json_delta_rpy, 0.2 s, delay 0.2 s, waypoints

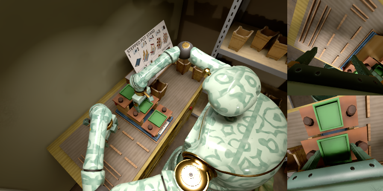R 463 1 947, -12 1 -99, -1 100 1, 95. L 465 262 1004, 0 0 -100, 34 -94 0, 110. Base. Camera 148 371 1739, 37 -44 -82, -79 -61 -3

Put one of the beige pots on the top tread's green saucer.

{"right": {"position": {"x": -0.1, "y": 0.8, "z": 5.4}, "rotation": {"roll": 0.4, "pitch": -0.2, "yaw": -0.2}}, "left": {"position": {"x": 0.0, "y": 0.0, "z": 0.6}, "rotation": {"roll": 0.1, "pitch": -0.2, "yaw": -0.4}}, "base": {"forward": 0.3, "left": 0.4, "turn_left": 0.0}}
